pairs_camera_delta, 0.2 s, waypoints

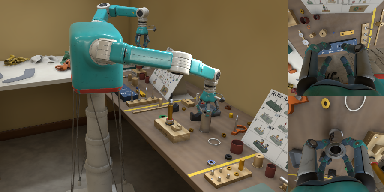R 330 89 1568, -3 92 39, -99 -8 11, 44, tips 0 -29 123, 28 0 123, 0 28 123, -30 0 123. L -14 -346 2031, -2 93 38, 87 20 -45, 40, tips 0 27 123, 27 0 123, 0 -26 123, -27 0 123. Base. Camera 771, 3 -93 -38

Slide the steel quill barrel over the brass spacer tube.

R: position x=+2 y=-65 z=-26 rotation rx=+0.0 ry=-0.1 rz=-0.1 grip=-15 thumb thumb_x=+0 thumb_y=+27 thumb_z=-14 index index_x=-35 index_y=+0 index_z=-21 middle middle_x=+0 middle_y=-37 middle_z=-23 ring ring_x=+37 ring_y=+0 ring_z=-21 | L: position x=+0 y=+0 z=+0 rotation rx=+0.0 ry=+0.1 rz=+0.0 grip=+1 thumb thumb_x=+0 thumb_y=+0 thumb_z=+0 index index_x=+0 index_y=+0 index_z=+0 middle middle_x=+0 middle_y=+0 middle_z=+0 ring ring_x=-1 ring_y=+0 ring_z=+0 | base forward=+0 left=+0 turn_left=+0.0
